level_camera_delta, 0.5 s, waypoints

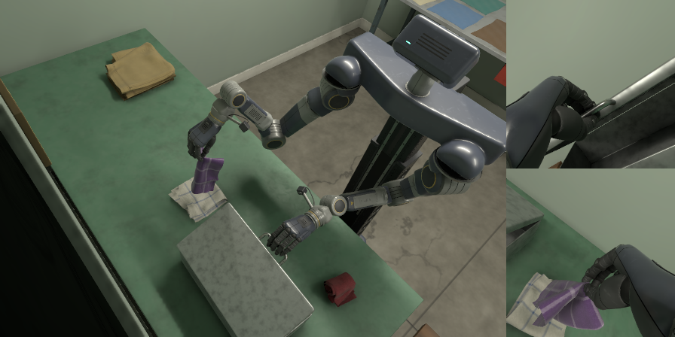R -76 979 758, -5 100 -4, -77 -7 -63, 0, tips 14 47 122, 22 57 126, 4 56 124, -13 52 122, -27 54 110. L 161 1036 471, -62 64 -46, 52 77 38, 0, tips 15 -47 121, 22 -53 124, 4 -52 123, -13 -50 122, -27 -59 110. Base. Camera 2041, 8 80 59, 100 -10 0

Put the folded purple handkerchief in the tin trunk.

R501500500501500500500t504521489i499484494m500494498r500500500l500500500 L503501501500499500500t504480490i498513494m501503499r500499500l500504499 B500500500
